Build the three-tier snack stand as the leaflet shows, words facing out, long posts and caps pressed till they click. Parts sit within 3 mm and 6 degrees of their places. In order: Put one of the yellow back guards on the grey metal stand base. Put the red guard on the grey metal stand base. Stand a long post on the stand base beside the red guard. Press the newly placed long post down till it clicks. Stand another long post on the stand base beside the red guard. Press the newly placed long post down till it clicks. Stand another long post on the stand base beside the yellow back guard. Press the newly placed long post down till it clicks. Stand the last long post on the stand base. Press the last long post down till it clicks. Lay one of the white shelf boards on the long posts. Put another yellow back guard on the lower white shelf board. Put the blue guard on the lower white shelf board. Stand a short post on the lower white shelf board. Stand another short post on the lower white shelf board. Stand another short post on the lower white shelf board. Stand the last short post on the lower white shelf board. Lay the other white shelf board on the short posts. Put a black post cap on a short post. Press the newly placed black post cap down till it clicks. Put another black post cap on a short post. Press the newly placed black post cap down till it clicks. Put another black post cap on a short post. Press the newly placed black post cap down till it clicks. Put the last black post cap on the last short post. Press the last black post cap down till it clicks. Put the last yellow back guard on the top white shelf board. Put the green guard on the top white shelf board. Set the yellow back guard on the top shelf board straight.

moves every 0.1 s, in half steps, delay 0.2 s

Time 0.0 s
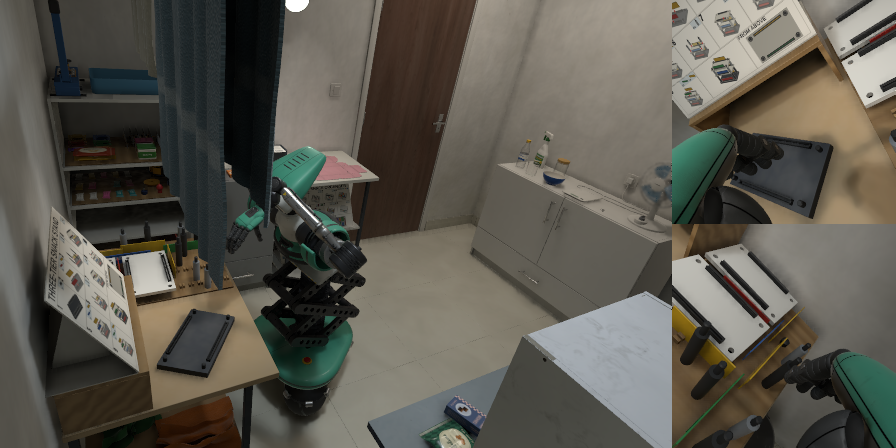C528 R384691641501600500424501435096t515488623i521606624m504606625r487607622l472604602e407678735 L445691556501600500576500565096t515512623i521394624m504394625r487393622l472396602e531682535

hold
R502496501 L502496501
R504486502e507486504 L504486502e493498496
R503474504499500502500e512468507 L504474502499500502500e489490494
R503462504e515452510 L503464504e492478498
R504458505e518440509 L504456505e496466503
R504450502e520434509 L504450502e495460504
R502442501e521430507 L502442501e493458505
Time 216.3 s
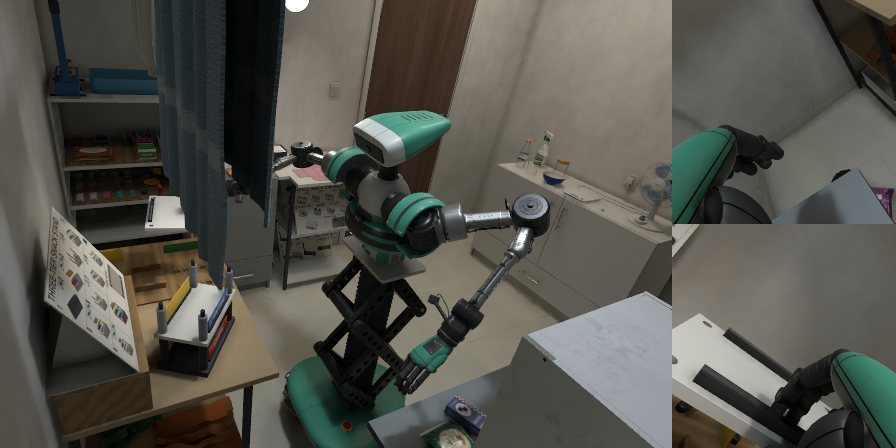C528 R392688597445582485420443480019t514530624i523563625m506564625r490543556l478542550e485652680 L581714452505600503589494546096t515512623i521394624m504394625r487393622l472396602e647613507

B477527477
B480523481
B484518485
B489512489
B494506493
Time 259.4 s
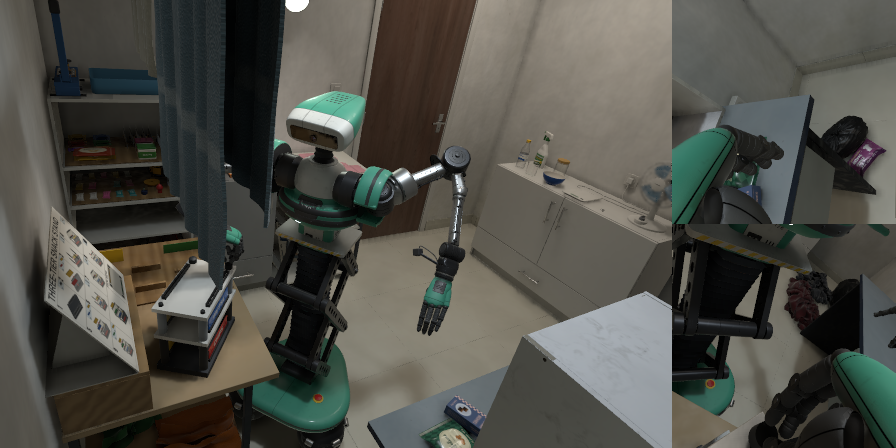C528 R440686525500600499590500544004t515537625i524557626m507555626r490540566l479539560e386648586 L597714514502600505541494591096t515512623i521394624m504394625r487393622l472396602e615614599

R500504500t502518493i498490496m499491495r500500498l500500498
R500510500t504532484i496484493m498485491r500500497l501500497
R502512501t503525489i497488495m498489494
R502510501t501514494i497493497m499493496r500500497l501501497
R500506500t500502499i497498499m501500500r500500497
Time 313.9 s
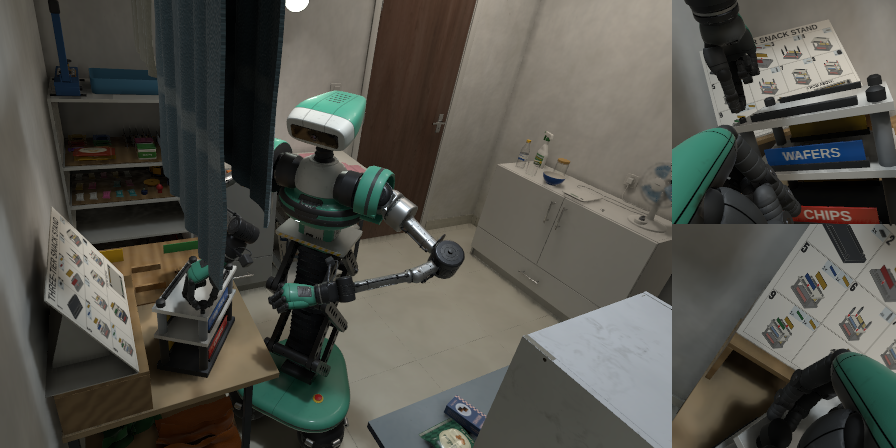C528 R436687472501600497410499457017t515530624i524562625m506561626r490543558l478541553e413648557 L477706503438575522576551539000t521456580i518453624m506456574r490460566l478462560e604666527

R500500500
hold
R497504501
R496510503
R496518503
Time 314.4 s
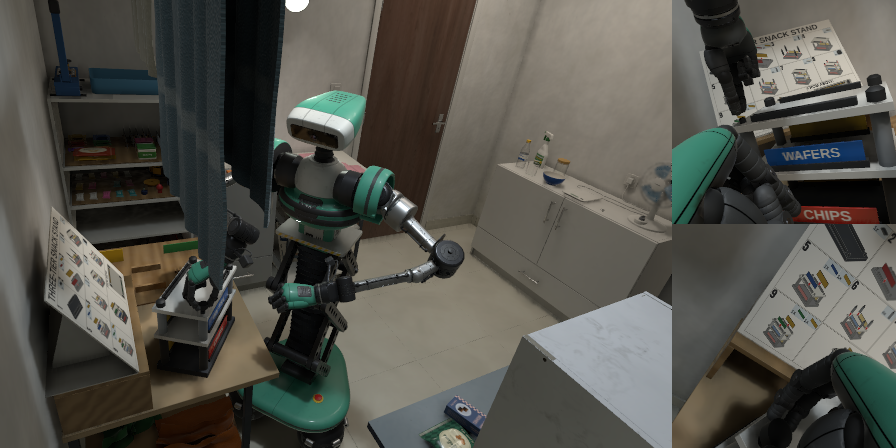C528 R436687472501600497410499457017t515530624i524562625m506561626r490543558l478541553e413648557 L477706503438575522576551539000t521456580i518453624m506456574r490460566l478462560e604666527

R499520502
R500516500
R500508500
R500502500
hold
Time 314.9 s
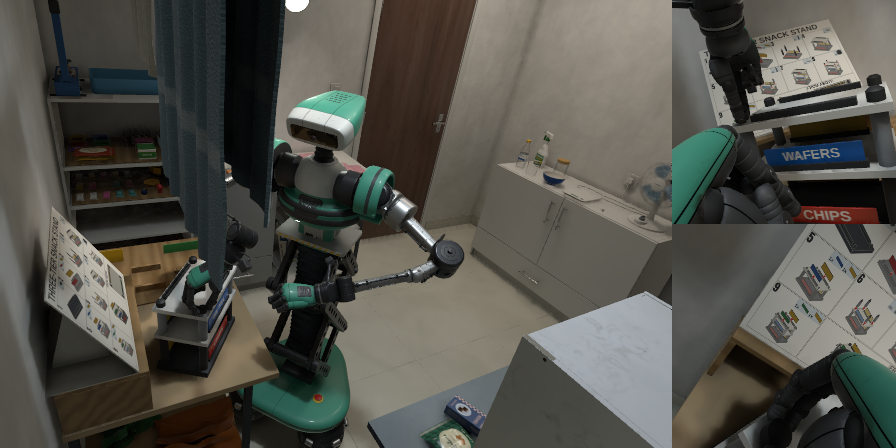C528 R436692472501600496410499457017t515530624i524562625m506561626r490543558l478541553e412650558 L477706503438575522576551539000t521456580i518453624m506456574r490460566l478462560e604666527

Rt501507499r500500499
hold
hold
R502500501
hold
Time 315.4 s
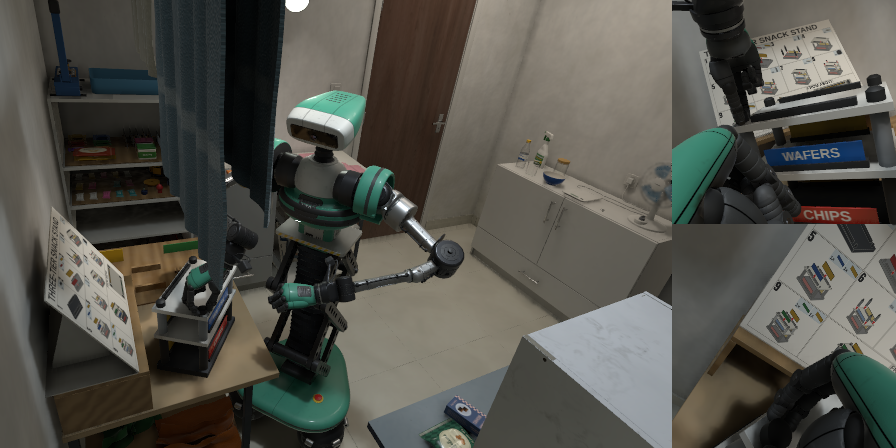C528 R436692472501600496410499457017t515530625i524562625m506561626r490543557l478541553e412650558 L477706503438575522576551539000t521456580i518453624m506456574r490460566l478462560e604666527

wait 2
Rt500503499i500498499m500498499
Rt500499500i500499500m500499500
Ri500501500m500501500
Rt500499500i500502500m500502500
Rt500498500i500503500m500503500
Rt500497500i500503500m500503500
Rt500496500i500506500m500507500r500498502l500499502
Rr500498504l500499504
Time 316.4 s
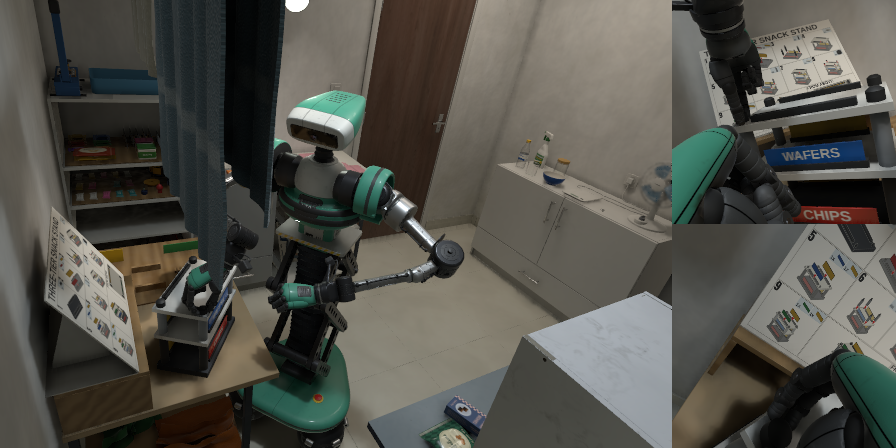C528 R436692472501600497410500457022t515527625i524565625m506564626r490542557l478541553e412650558 L477706503438575522576551539000t521456580i518453624m506456574r490460566l478462560e604666527

Ri500503500r500497504
Rr500500505l500500503
R500494500r500500504
R502482501502500501500r500501503l501500502
R504474500504500500500r500500502
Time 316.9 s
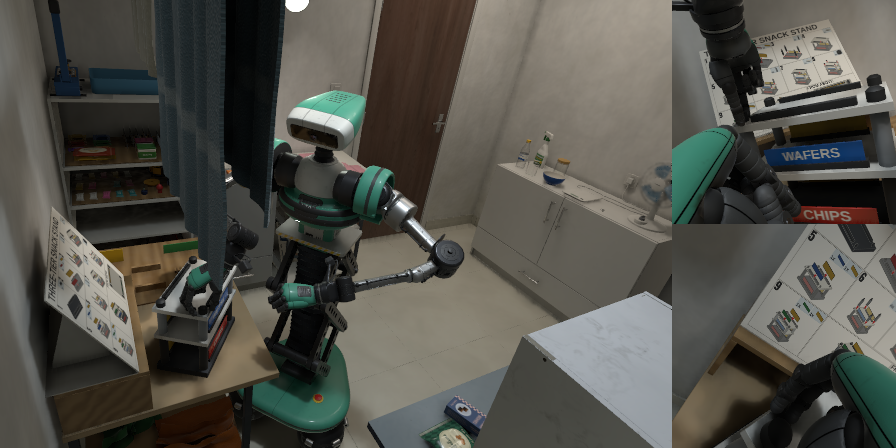C528 R436692472501600497410499457031t515524625i524570625m506570626r490540562l478540557e412650558 L477706503438575522576551539000t521456580i518453624m506456574r490460566l478462560e604666527

R504472500507500499500
R503478499l500499501
hold
R502498501502500501500
hold
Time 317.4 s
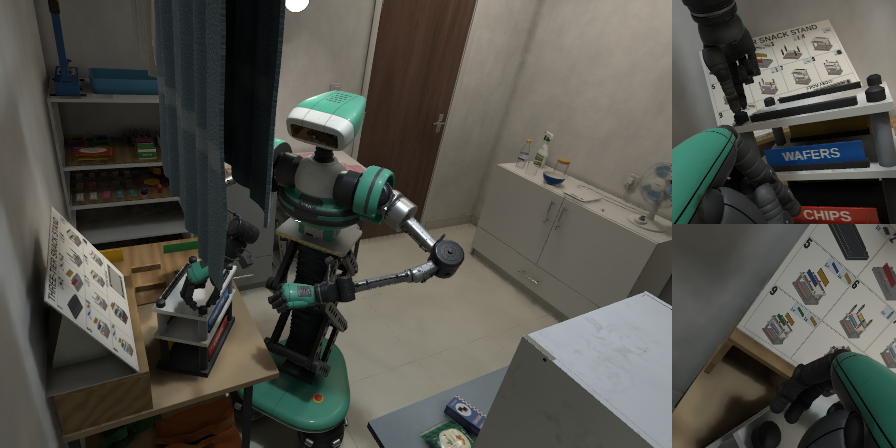C528 R437686472501600500410501457031t515523625i524570625m506570626r490540566l479540559e414648556 L477706503438575522576551539000t521456580i518453624m506456574r490460566l478462560e604666527

Rt500506500i500495500m500494500
hold
Rt500506500i500495500m500494500
Rt500505500i500495500m500494500
Rt500505500i500495500m500494500
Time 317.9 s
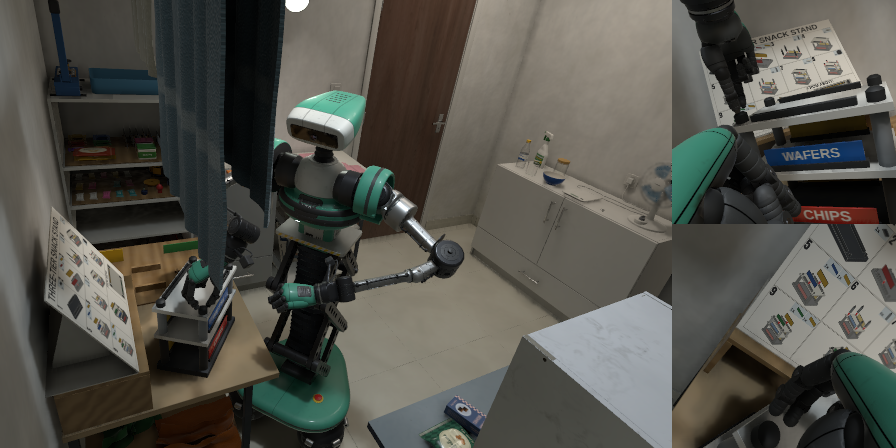C528 R437686472501600501410501457023t515528625i524566625m506566626r490540566l478539559e415647556 L477706503438575522576551539000t521456580i518453624m506456574r490460566l478462560e604666527

Rt500505500i500495500m500494500
Rt500505500i500495500m500494500
Rt500505500i500495500m500494500
Rt500506500i500494500m500494500
Rt500506500i500494500m500496499
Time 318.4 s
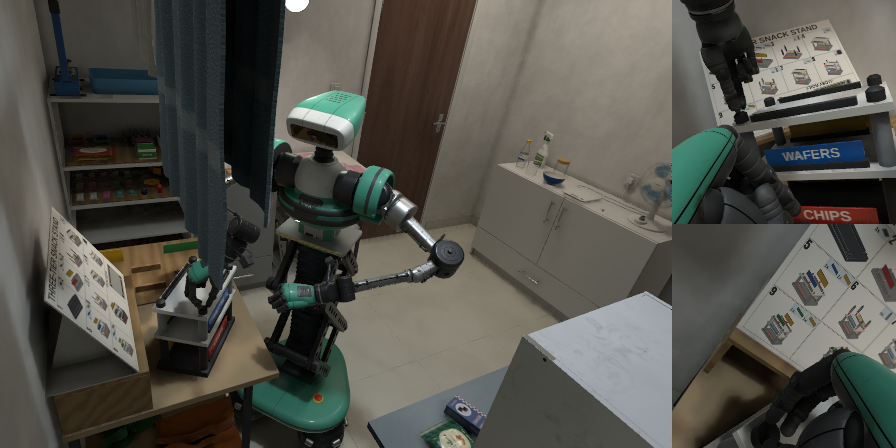C528 R437686472501600501410501457007t515535625i524559626m506557626r490540566l478539559e415647556 L477706503438575522576551539000t521456580i518453624m506456574r490460566l478462560e604666527

R500504500t500505498i499497499m500497498
R498512499t502518493i498491496m500491495r500500498l501500499
R498520499t504531484i496485493m499485491r500500497l501500497
R500522500t503524489i497489495m499488494
R502524501t501515494i498494498m499492497r500500497l501500497
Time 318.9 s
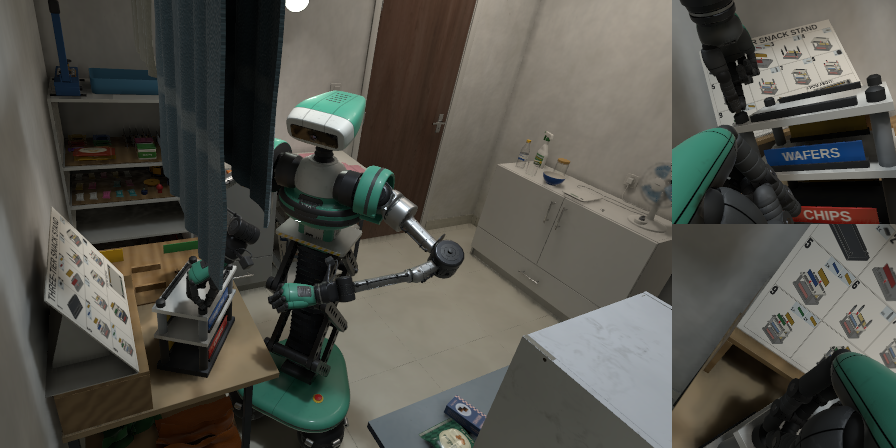C528 R437687472501600501410501457000t515543624i523551625m506550625r490540565l479539559e415648556 L477706503438575522576551539000t521456580i518453624m506456574r490460566l478462560e604666527

R501524503t501508497i499496499m501497499r500500497
Rm502499499r500500497l500500498
Rt501510496i499495498r499501499l500501499
R500524500t501512495i499495498m500497498
R500518500t501513495i499494498m500496498l500501500
